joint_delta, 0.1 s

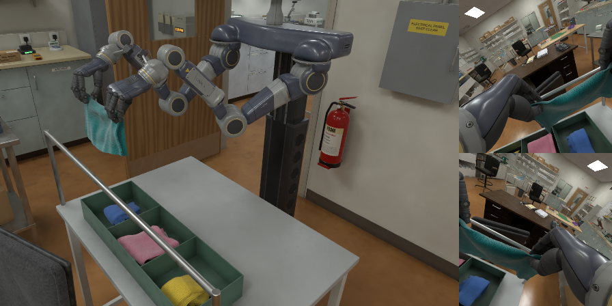R joints 5 62 7 80 12 -90 -3, 670 -227 421, 27 20 -94, 96 0 28, 2, tips 15 35 123, 20 53 125, 4 52 125, -12 55 121, -27 53 109. L joints -29 66 7 69 -15 -80 20, 670 -45 421, 28 -21 -94, -96 0 -28, 0, tips 16 -35 125, 23 -50 126, 3 -49 127, -13 -53 120, -27 -49 109. Torso joints 678. Base. Camera 1071 847 794, -62 -63 -46, -73 69 4

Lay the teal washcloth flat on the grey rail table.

R480450494576492476522498t502514495i500490496m500496498 L503443505594510464481499t501482494i497511496m502507496r500500500l500500500 B500500500
